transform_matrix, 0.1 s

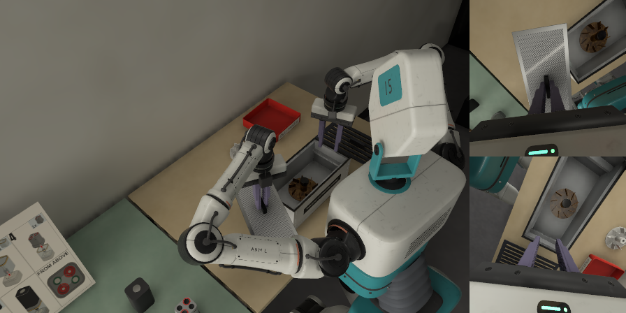R 362 -123 150, 0 -1 -100, 89 46 0, 42. L 317 210 161, 0 0 -100, -36 -93 0, 11. Base. Camera -262 704 1147, 57 -40 -72, -62 -78 -5
right matrix: -0.457 0.889 0.004 0.362 0.889 0.457 -0.006 -0.123 -0.008 0.001 -1.000 0.150; gripper: 0.042
left matrix: 0.932 -0.363 0.002 0.317 -0.363 -0.932 -0.004 0.210 0.004 0.002 -1.000 0.161; gripper: 0.011
base: 0.000 0.000 0.000

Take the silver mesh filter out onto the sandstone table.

right matrix: -0.312 0.950 0.001 0.359 0.950 0.312 0.002 -0.096 0.001 0.001 -1.000 0.150
left matrix: 0.975 -0.222 0.001 0.313 -0.222 -0.975 -0.001 0.241 0.001 0.001 -1.000 0.153; gripper: 0.000
